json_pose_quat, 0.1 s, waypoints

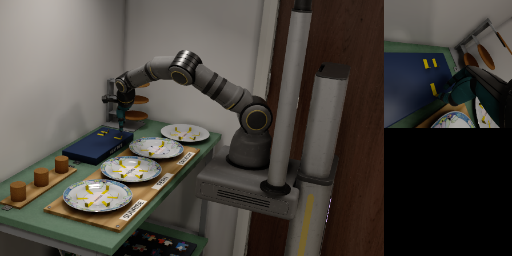R 589 -122 61, -9 13 -99, 49 -86 -15, 5, tips 13 27 104, 13 52 105, 5 37 62. Base. Camera -234 1490 731, 30 -89 -34, -94 -34 8
{"arm": {"position": [0.589, -0.122, 0.061], "rotation": [0.074, -0.964, -0.254, 0.025], "gripper": 0.005, "thumb": [0.013, 0.027, 0.104], "index": [0.013, 0.052, 0.105], "middle": [0.005, 0.037, 0.062]}, "base": [0.000, 0.000, 0.000]}

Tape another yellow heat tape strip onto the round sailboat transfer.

{"arm": {"position": [0.651, -0.146, 0.062], "rotation": [0.052, -0.740, -0.669, 0.048], "gripper": 0.006, "thumb": [0.013, 0.026, 0.104]}, "base": [0.000, -0.001, 0.000]}
